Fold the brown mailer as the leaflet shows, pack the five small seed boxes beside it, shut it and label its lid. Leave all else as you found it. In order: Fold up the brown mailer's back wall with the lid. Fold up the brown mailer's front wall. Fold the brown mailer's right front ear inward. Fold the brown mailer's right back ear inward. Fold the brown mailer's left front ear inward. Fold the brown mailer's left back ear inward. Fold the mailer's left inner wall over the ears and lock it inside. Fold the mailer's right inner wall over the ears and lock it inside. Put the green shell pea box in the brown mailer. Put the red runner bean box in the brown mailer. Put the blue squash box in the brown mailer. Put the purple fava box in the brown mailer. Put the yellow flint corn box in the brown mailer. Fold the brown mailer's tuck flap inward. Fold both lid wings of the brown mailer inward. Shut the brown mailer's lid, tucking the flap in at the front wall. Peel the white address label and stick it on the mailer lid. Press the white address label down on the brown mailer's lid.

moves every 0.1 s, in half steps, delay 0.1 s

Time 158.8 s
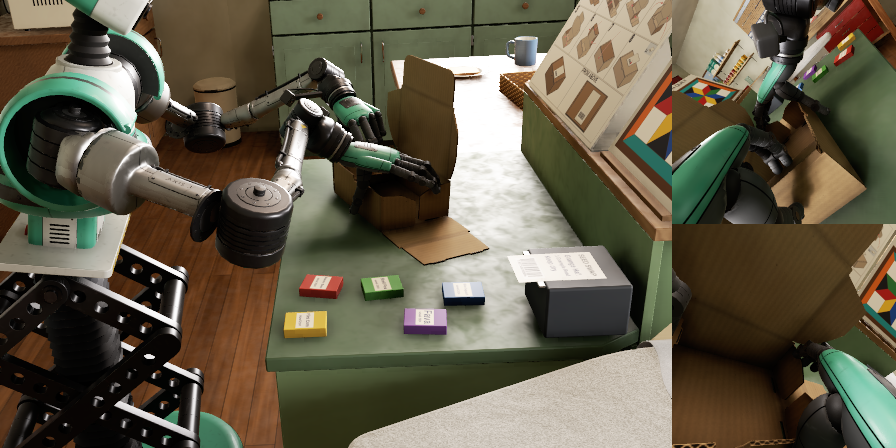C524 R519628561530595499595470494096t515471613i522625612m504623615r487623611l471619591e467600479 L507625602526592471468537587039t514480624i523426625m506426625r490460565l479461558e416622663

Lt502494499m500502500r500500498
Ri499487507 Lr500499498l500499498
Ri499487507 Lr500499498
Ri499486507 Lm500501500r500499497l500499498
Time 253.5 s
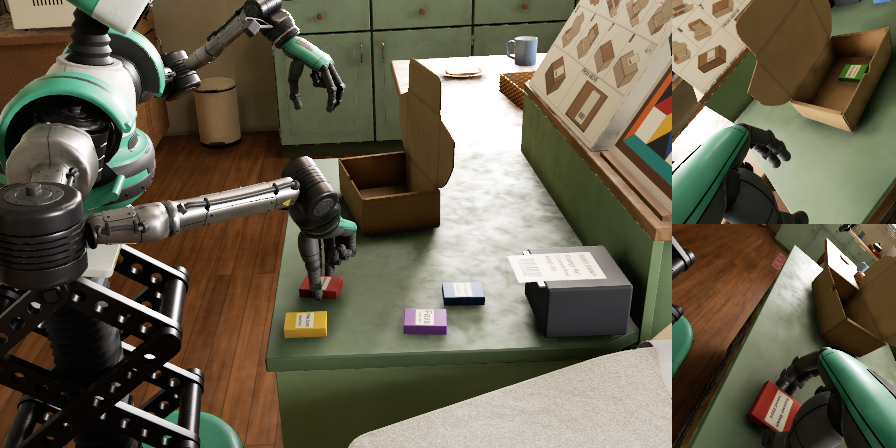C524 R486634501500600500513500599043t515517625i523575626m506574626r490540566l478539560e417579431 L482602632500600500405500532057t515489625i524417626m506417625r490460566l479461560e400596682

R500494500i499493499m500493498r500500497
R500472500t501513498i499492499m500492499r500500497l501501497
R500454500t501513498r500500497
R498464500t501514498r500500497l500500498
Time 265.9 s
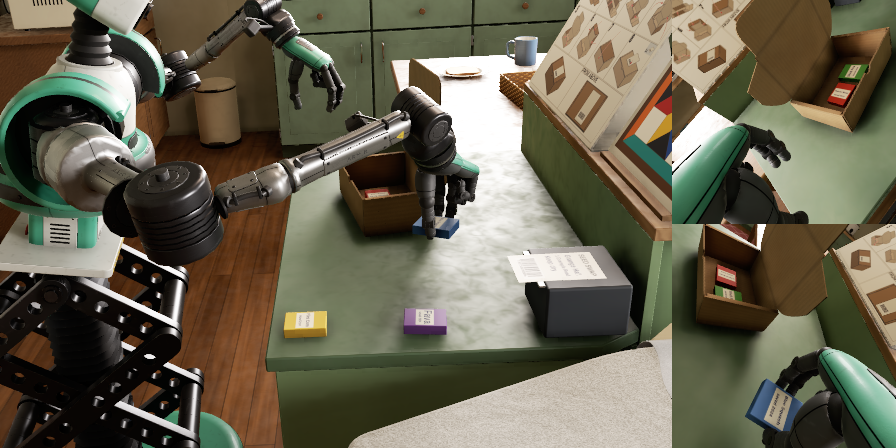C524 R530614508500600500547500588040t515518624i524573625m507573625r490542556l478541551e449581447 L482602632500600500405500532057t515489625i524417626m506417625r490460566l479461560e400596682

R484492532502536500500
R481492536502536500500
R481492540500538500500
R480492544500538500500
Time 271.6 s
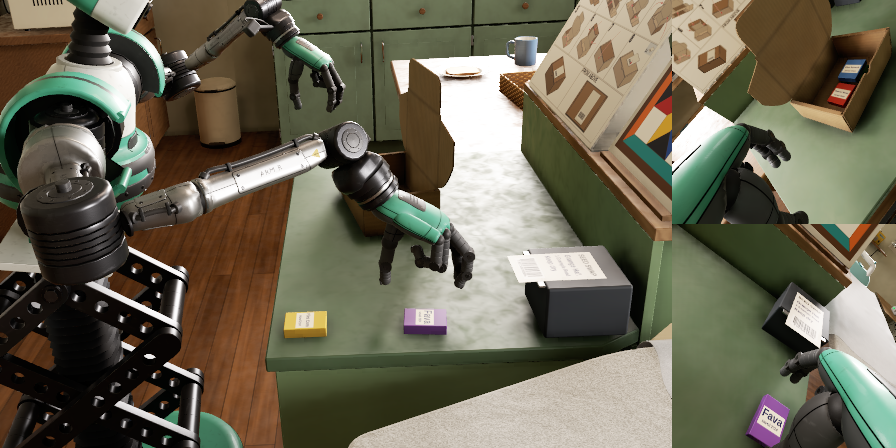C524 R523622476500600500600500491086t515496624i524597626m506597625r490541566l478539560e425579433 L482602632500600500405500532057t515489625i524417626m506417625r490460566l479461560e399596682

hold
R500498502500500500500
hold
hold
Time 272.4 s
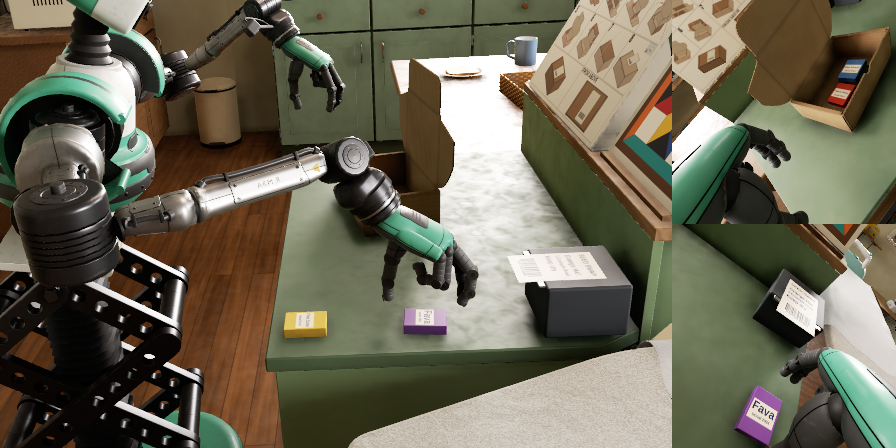C524 R523626473500600500599500489083t515498625i523596626m506596625r490541566l478539560e424579433 L482602632500600500405500532057t515489625i524417626m506417625r490460566l479461560e399596682

R498532500i500497500r500500501
R500526500t500500499i500497500r500500501l500500501
R500516500t500502500i500499500m500498500
Rt500500499m500499500
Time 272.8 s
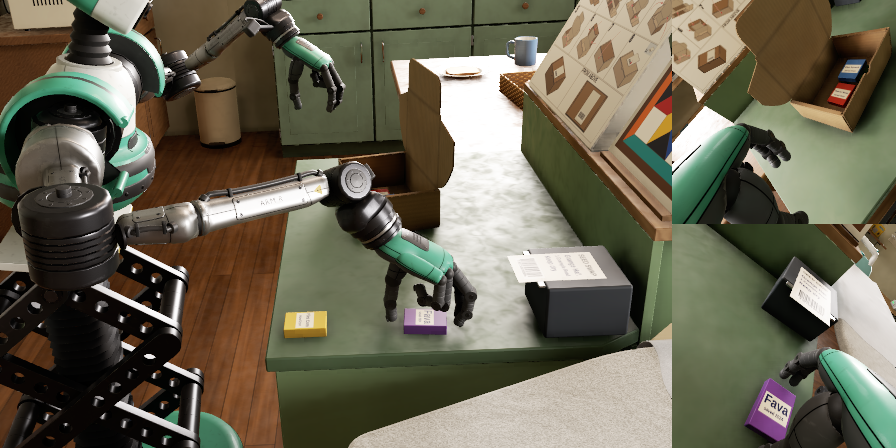C524 R523633473499600500600501490076t515502625i523592626m506592625r490540566l479539560e424580433 L482602632500600500405500532057t515489625i524417626m506417625r490460566l479461560e399596682

Rt500502500i500499500m500498500
Rt500508500i500496500m500496500r500500497l500500498
Rt500504500i500497500m500495500r499500500l501500500
Rt500508500i500493500m500491500r500500501l500500501
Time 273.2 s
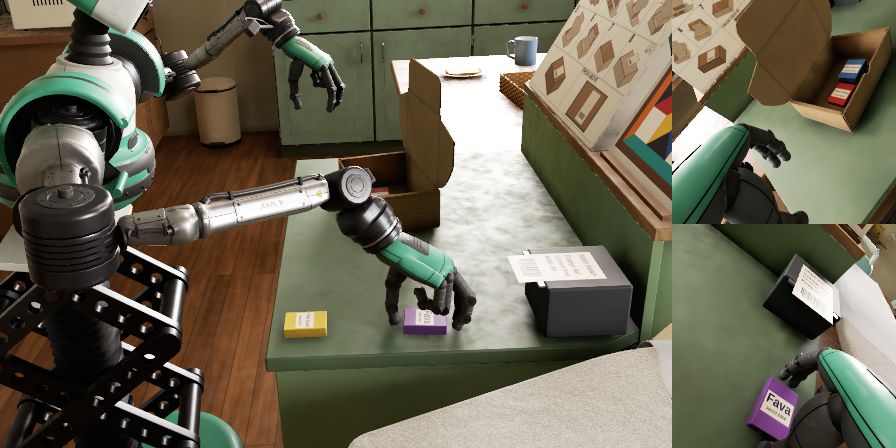C524 R523634473500600500600500490067t515507625i523589626m506588625r490540565l479539559e424580433 L482602632500600500405500532057t515489625i524417626m506417625r490460566l479461560e399596682

Rt500509500i500490500m500489500l500500501
Rt500504500i500490500m500495500
Rt499500500i500502500m500499500
Rt500507499i500502499m500497499r500500498l500500499
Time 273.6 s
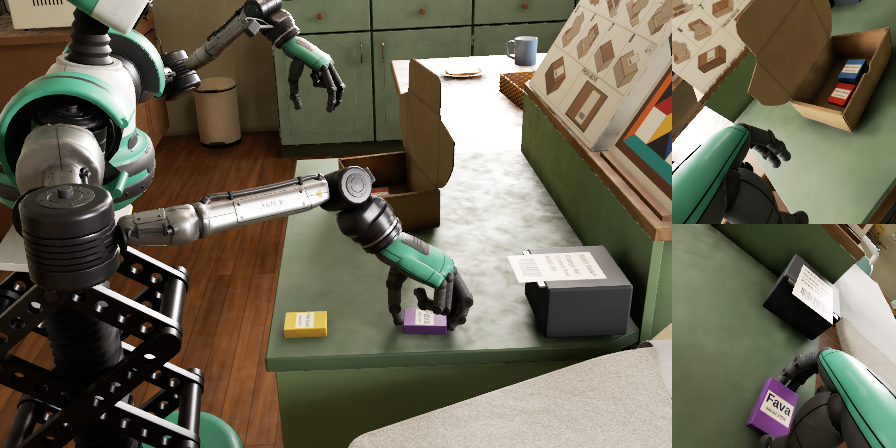C524 R523634473500600500600500490056t515511625i524581626m506581626r490540566l479539560e424580433 L482602632500600500405500532057t515489625i524417626m506417625r490460566l479461560e399596682

Rt501514499i500499500m500495499r500500497l501500497
R500496500t501514499i500495500m500493499r500500497
R500474500t500514498i500493499m500489498r500500497l501501497
R500454500t500514498i499492499r500500497
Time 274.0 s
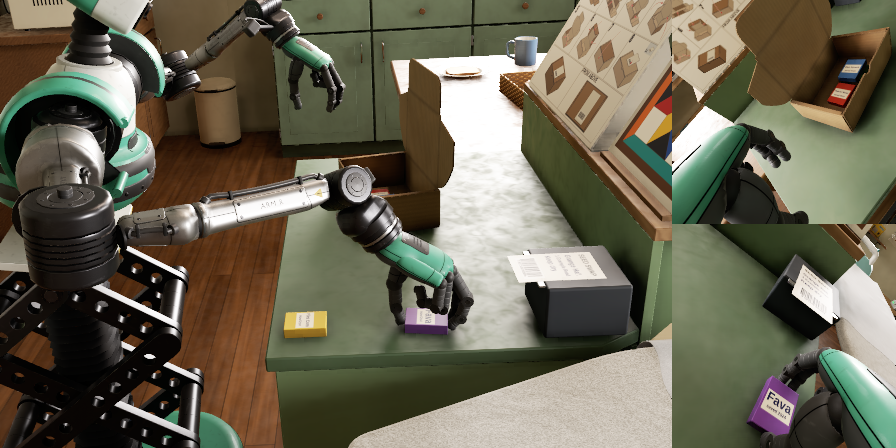C524 R523634473499600500600501490054t516514624i524583626m506582626r490540563l479539557e424580433 L482602632500600500405500532057t515489625i524417626m506417625r490460566l479461560e399596682

R500462500i499493499r500500497l500500498
Ri499495500r500500497l500500498
R500498500
Rr500501497l500501498
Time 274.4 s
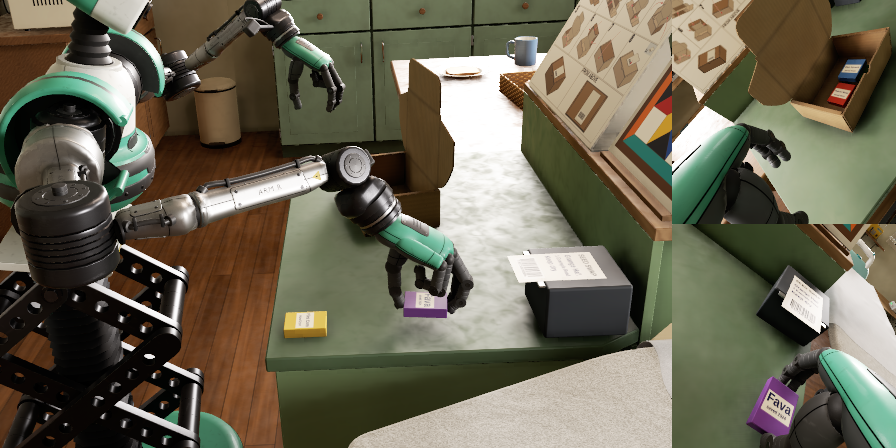C524 R523628473500600500600500490053t516513624i523582625m506581626r490540559l479540554e424580433 L482602632500600500405500532057t515489625i524417626m506417625r490460566l479461560e399596682

R499494506500498500500
R497474538500492500500
R493452572500488500500r499501499l500501499
R492442590500486500500
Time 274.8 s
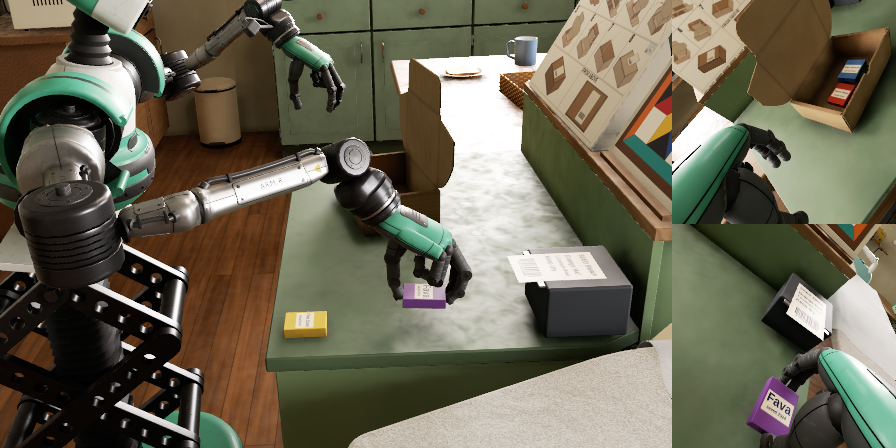C524 R523624478500600500600500494053t516513624i523582625m506581626r490541557l479541552e425580433 L482602632500600500405500532057t515489625i524417626m506417625r490460566l479461560e399596682

R492446596500484500500
R491456600500482500500r500501499l500501499
R491470604500482500500
R490482608502482500500e554498531
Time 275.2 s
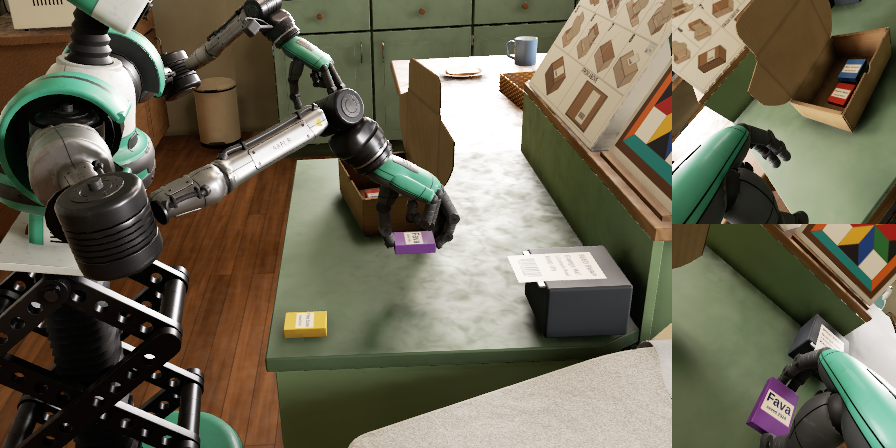C524 R521614498500600500600500505053t516513624i523582625m506581626r490542556l478542551e434580437 L482602632500600500405500532057t515489625i524417626m506417625r490460566l479461560e399596682

R490488610502482500500
R490488610500482500500
R490488608500482500500
R490488608502484500500
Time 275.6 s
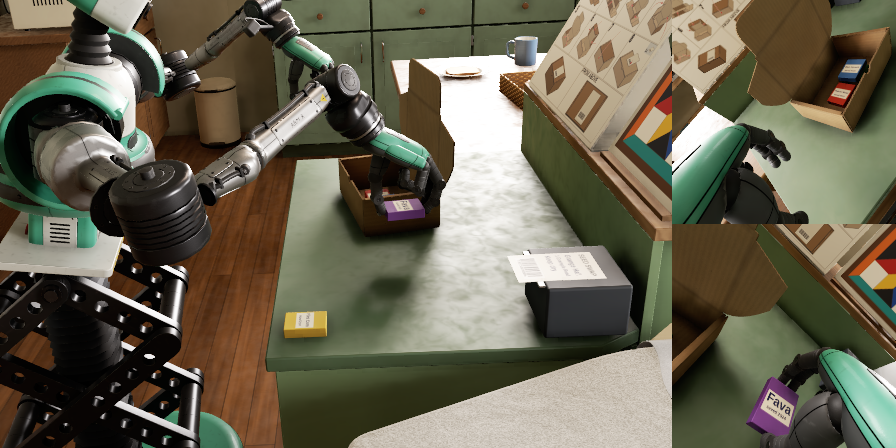C524 R519611521500600499598500518053t516513624i523582625m506581626r490542556l478542551e446580445 L482602632500600500405500532057t515489625i524417626m506417625r490460566l479461560e399596682

R490490608502486500500e557494558
R488494609500490500500
R488498609
R486500609500502500500
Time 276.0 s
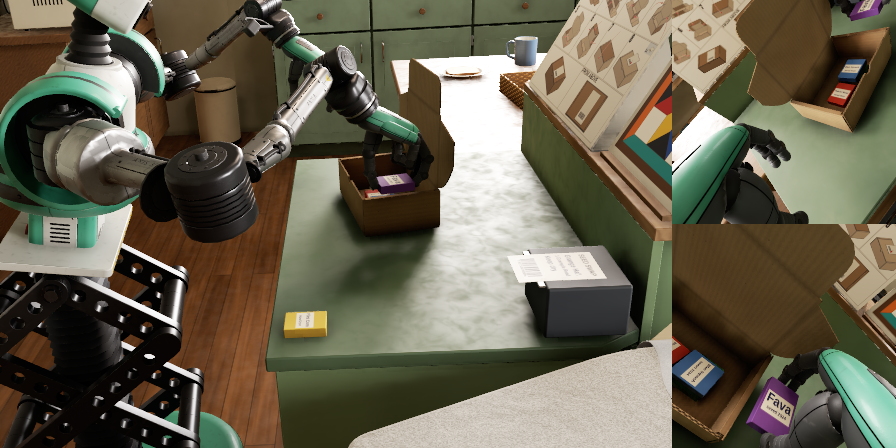C524 R517610543500600500596500527053t516513624i523582625m506581626r490542556l478542551e459579457 L482602632500600500405500532057t515489625i524417626m506417625r490460566l479461560e399596682

R486500607502506500500e549492589
R486502609502506498500e543490592
R486504607500506498500e536492595
R485512601500506500500e528498594
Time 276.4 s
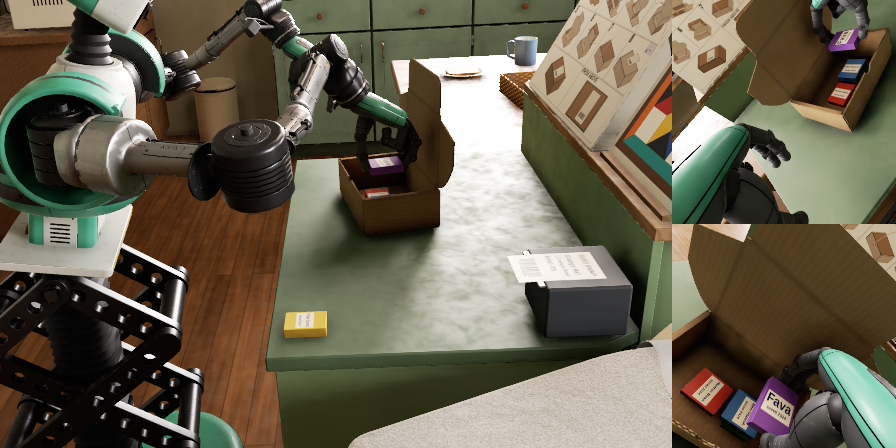C524 R514610566500600500597500523053t516513624i523582625m506581626r490542556l478542551e469578476 L482602632500600500405500532057t515489625i524417626m506417625r490460566l479461560e400596682

R487524589500506500500e520504583
R490546559
R496562528
R499564506
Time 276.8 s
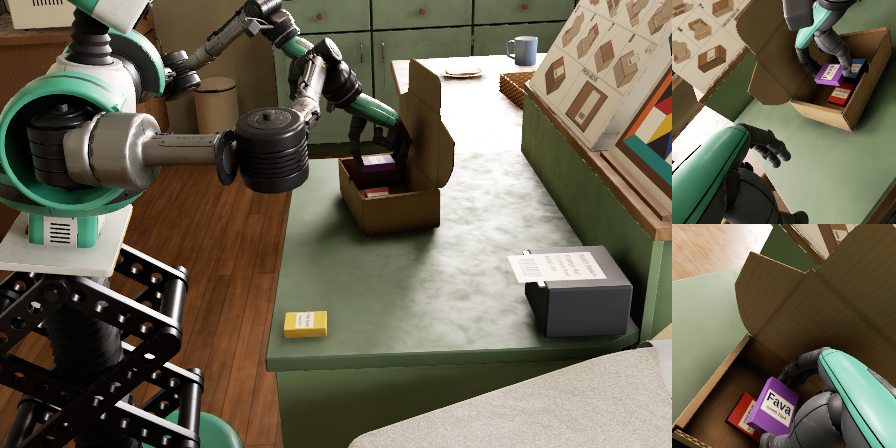C524 R512617582500600499598501520053t516513624i523582625m506581626r490542556l478542551e474579492 L482602632500600500405500532057t515489625i524417626m506417625r490460566l479461560e400596682

R498558500
R498546498
R498534500
R500518500
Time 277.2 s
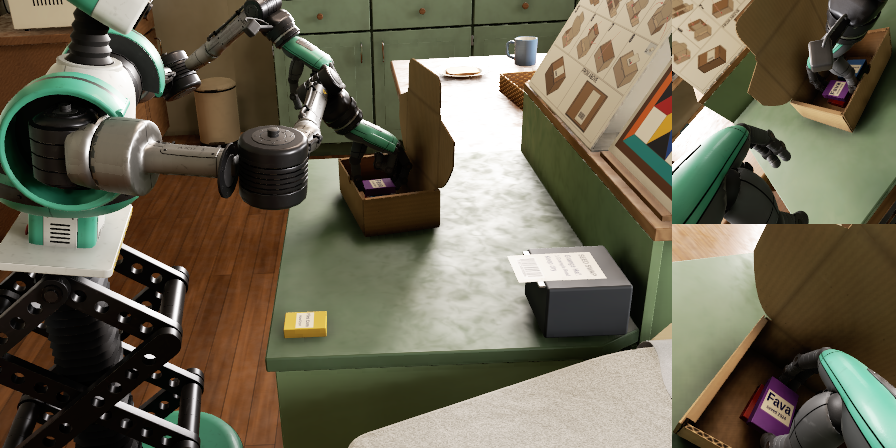C524 R512629582500600500598500520053t516513624i523582625m506581626r490542556l478542551e473585493 L482602632500600500405500532057t515489625i524417626m506417625r490460566l479461560e400596682

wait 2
Rt499511499i500496500m500493499
Rt500504500i500499500m500497500
Rt500499500i500501500m500501500
Rt500499500m500501500
Rt500499500i500502500m500502500
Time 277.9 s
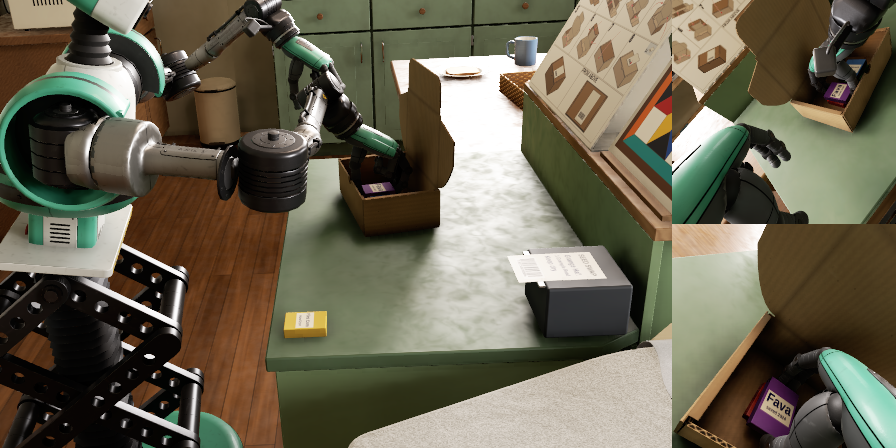C524 R512630583500600500598500520057t515511624i523583625m506582626r490542556l478542551e473586492 L482602632500600500405500532057t515489625i524417626m506417625r490460566l479461560e399596682

Rt500498500i500503500m500502500
Rt500495500i500505500m500505500r500499501l500499501
Rt500496500i500503500m500504500r500497503l501498504
Rt500498500i500501500r500498506l500499503
Rl501498505
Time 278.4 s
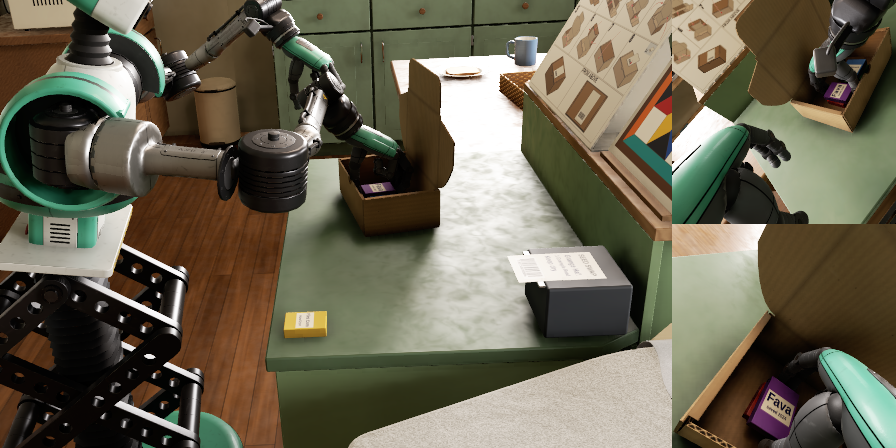C524 R512630583500600500598500520065t515507624i523587625m506587626r490540558l478541553e473587492 L482602632500600500405500532057t515489625i524417626m506417625r490460566l479461560e400596682

R498494500r500500503l500500503
R500462500r500500502l500500503e502478500
R501430496t500499500i500501500m500501500r500500502l500500502e502462498
R503414476r500500502
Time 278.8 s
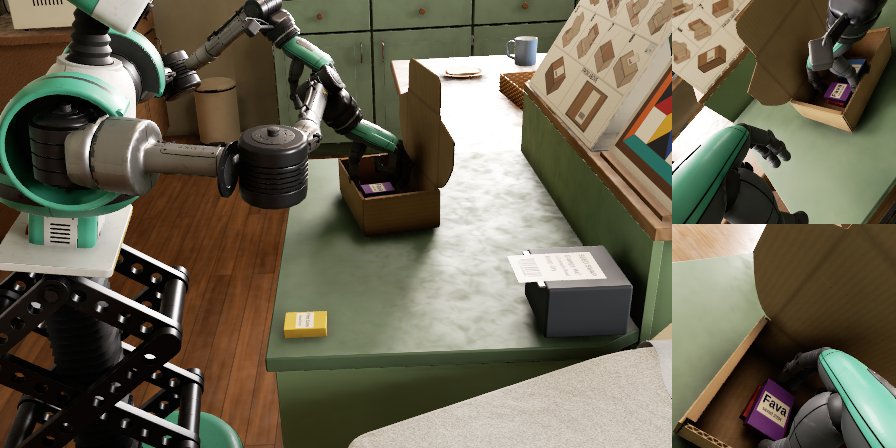C524 R512625582500600500598500520066t515507624i523587625m506587626r490540563l478540558e473585492 L482602632500600500405500532057t515489625i524417626m506417625r490460566l479461560e400596682

R507424448500498500500t500498500i500502500m500502500r500500502
R510454419500496500500r500500502l501500501
R513482397500494500500t500497500i500502500m500503500
R515498387500494500500i500502500l500499501e464502401
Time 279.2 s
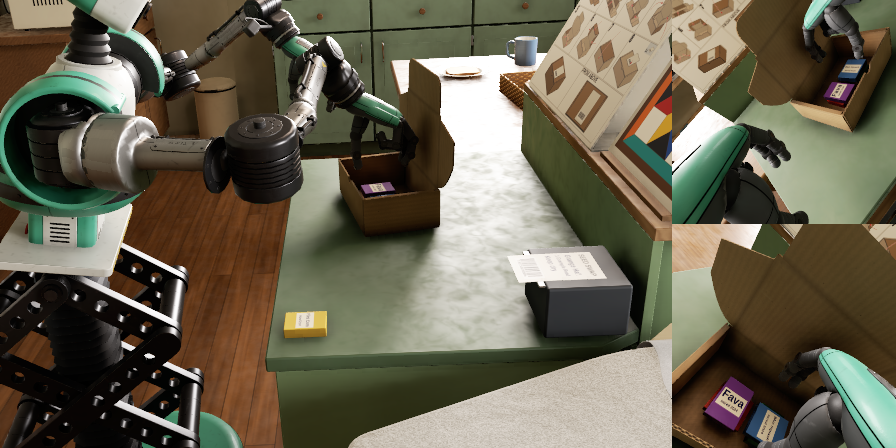C524 R513613570500600500598500522069t515505624i523589625m506589626r490540566l479540559e472579484 L482602632500600500405500532057t515489625i524417626m506417625r490460566l479461560e399596682

R515498387500492500500t500497500i500503500m500502500e456500402
R508500388500490502500i500503500m500502500e448502405
R504502388500488502500t500498500m500502500e439504409
R491504394500478500500
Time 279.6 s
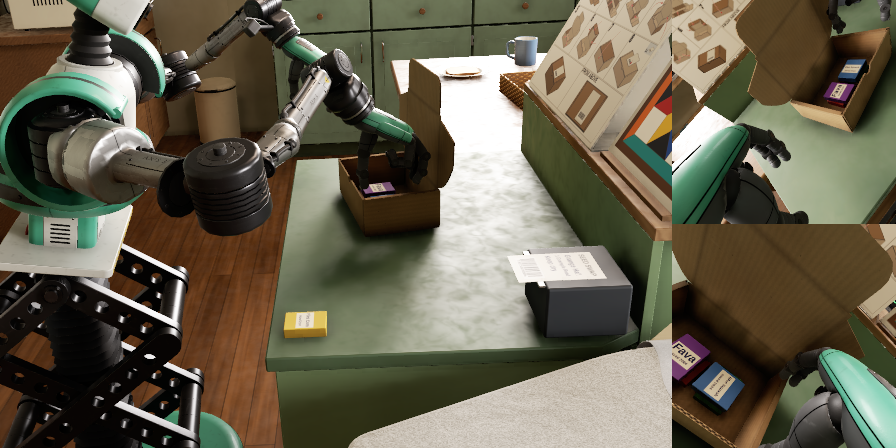C524 R516613547500600500596500528075t515502624i523592625m506592626r490540566l478539560e463580463 L482602632500600500405500532057t515489625i524417626m506417625r490460566l479461560e400596682

R478504402500470500500
R467508413500464500500
R463508425500462500500t500501500
R463508431500462500500
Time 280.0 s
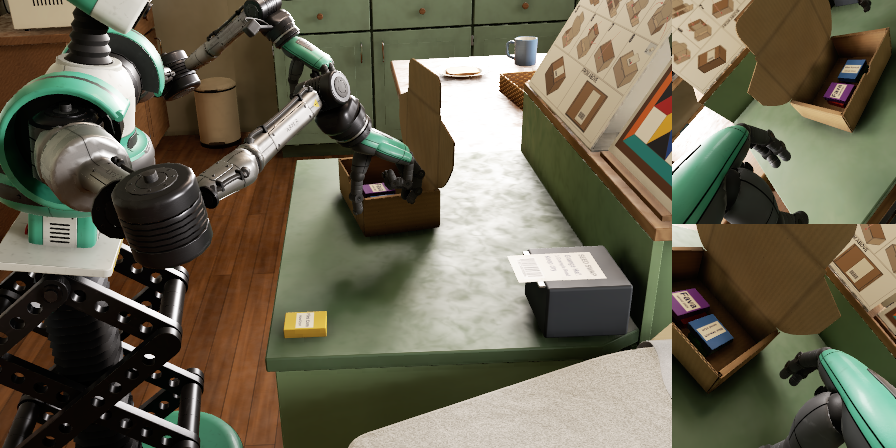C524 R511614527500600500587500549077t515501624i523593625m506593626r490540566l478539560e447581445 L482602632500600500405500532057t515489625i524417626m506417625r490460566l479461560e399596682

R464508433500462500500
R464510433500462500500i500499500m500499500
R464508433500460500500i501500500m500500499
R462510433500460500500i500499500m500499500
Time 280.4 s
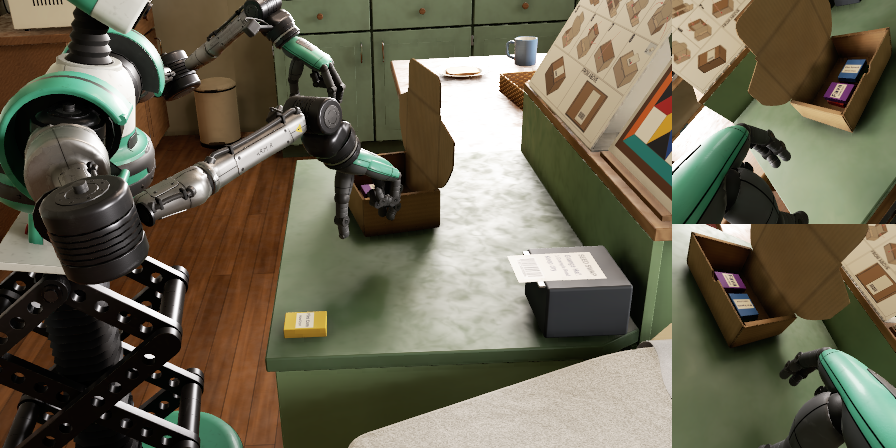C524 R503616513501600500570500571076t515502624i524592625m506592626r490540566l478539560e431580435 L482602632500600500405500532057t515489625i524417626m506417625r490460566l479461560e399596682

R462510433500462500500i500501500
R463510431500462502500i500499500
R463508431498462502500i500501500
R463510431498460502500t500505500i500498500m500498499l501500499
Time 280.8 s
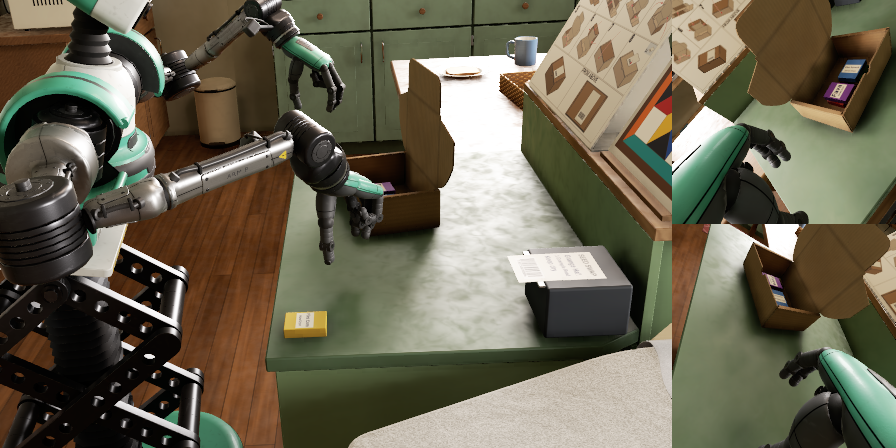C524 R495618499501600500548499588075t515502624i524592625m506592626r490540566l478539560e417577431 L482602632500600500405500532057t515489625i524417626m506417625r490460566l479461560e399596682

R462512433500460502500t500501500m500499500l501500500
R462512433500460502500t500504500i500497500m500498500
R463510431500460502500t500499500i500499500m500500501
R463510431498460502500e480502497
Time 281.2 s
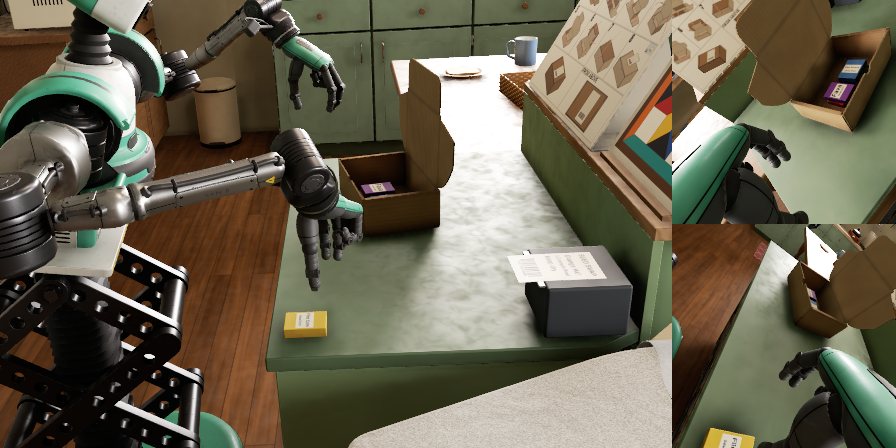C524 R487620485501600500521499598070t515505624i524590625m506590625r490540566l479539560e409575430 L482602632500600500405500532057t515489625i524417626m506417625r490460566l479461560e399596682

R466510437498464502500m500501500
R479508461500476502500
R492504485
hold
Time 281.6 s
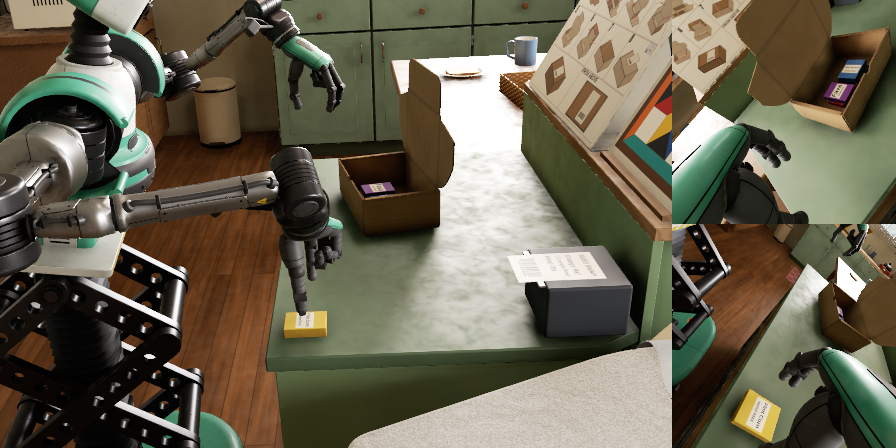C524 R481622474501600501500499600072t515504625i524590625m506591626r490540566l479539560e405575429 L482602632500600500405500532057t515489625i524417626m506417625r490460566l479461560e400596682

hold
R498520502498502500500t500502500i500499500m500499500
R496538503t500507500i500497500m500497499r500501499l500500499
R496546503t500503500m500496500r500501500l500501500
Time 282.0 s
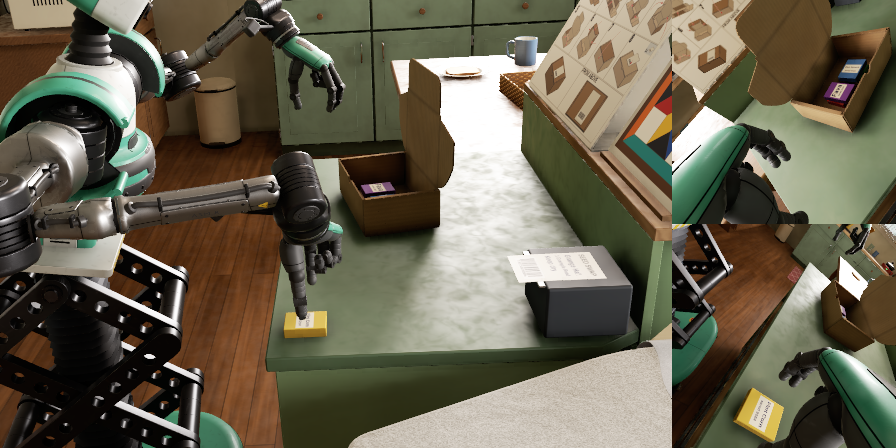C524 R481625474500600500500500600070t515505625i524589625m506590625r490540566l479539560e405575429 L482602632500600500405500532057t515489625i524417626m506417625r490460566l479461560e400596682

R496540503500502500500t500504500i500497500
R498534504t500501500m500498500r500500501
R498528502t500502500
R500516500t500508500i500496500m500496500r500500498l500500498
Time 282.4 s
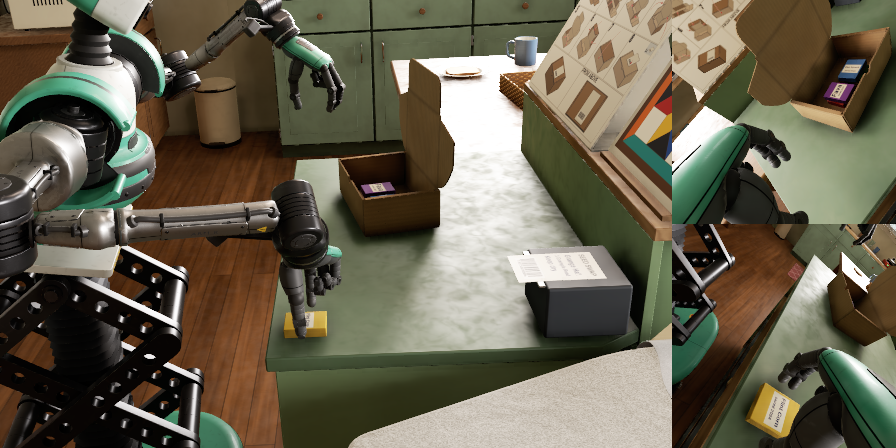C524 R481633475500600500501500600062t515509625i524586625m506586625r490541566l479540560e404575429 L482602632500600500405500532057t515489625i524417626m506417625r490460566l479461560e400596682

Rt500501500i500499500m500499500r500499500l500499500
Rt500498500m500499500
Rt500501500i500497500m500497500r500500501
Rt500509500i500491500m500491500
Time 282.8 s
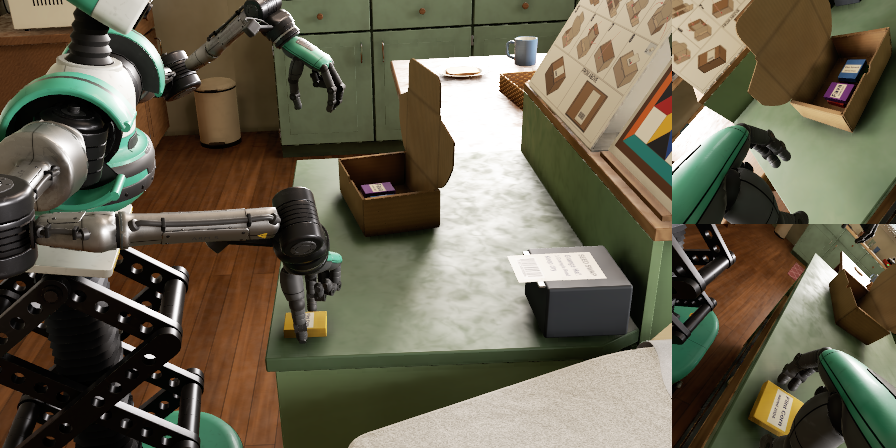C524 R481634475500600500501500600059t515511625i524584625m506584625r490540566l479539560e405575429 L482602632500600500405500532057t515489625i524417626m506417625r490460566l479461560e400596682

Rt500511500i500488500m500488500
Rt500506500i500492500m500492500
Rt500504499i500499499m500499499r500500499l500500499
Rt500510498i499498499m500498499r500500497l501501498
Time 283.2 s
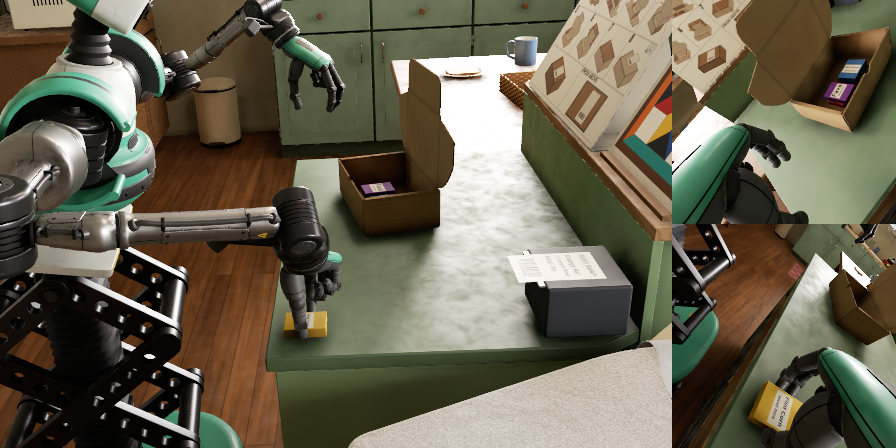C524 R481634475500600500501500600042t515518625i524575626m506575626r490540566l479539560e405575429 L482602632500600500405500532057t515489625i524417626m506417625r490460566l479461560e400596682

R500496500t501515497i499495499m500495498l501500497
R500474500t501512498r500500497l501500497
R500454500t501513497i500492499m500492498r500500497
R500462500t501513498r500500497l500500498
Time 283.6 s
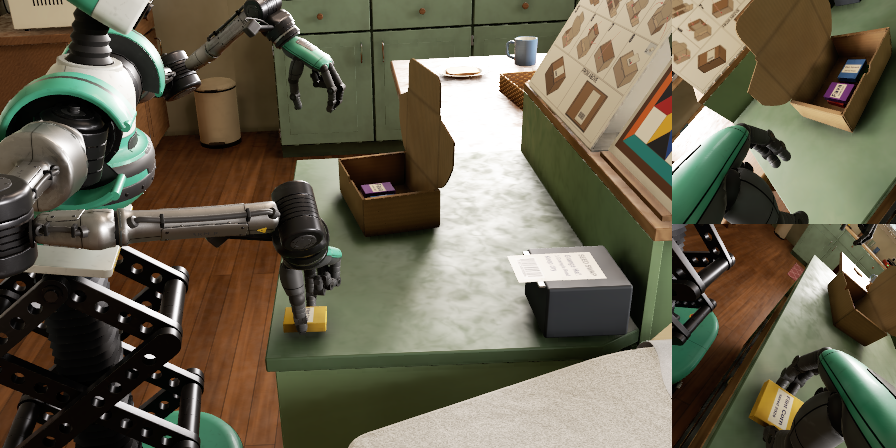C524 R481631475500600500501500600041t515520624i523576625m506576625r490540562l479539556e404575429 L482602632500600500405500532057t515489625i524417626m506417625r490460566l479461560e400596682

Rr500500497l500500498
R500498500r500500497l500501498
hold
R501496504500502502500t501514497r500501498l500501498
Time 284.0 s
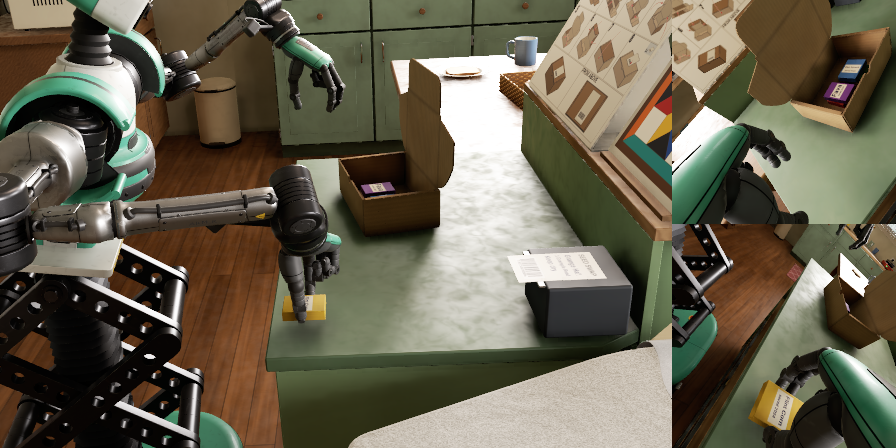C524 R481628475500600500501500600041t515520624i524575625m506575625r490540559l479540554e404574429 L482602632500600500405500532057t515489625i524417626m506417625r490460566l479461560e400596682

R515480528500516500500
R530462552500530500500
R538454565500536500500i499493499r499501499l500501499
R540452568502538500500
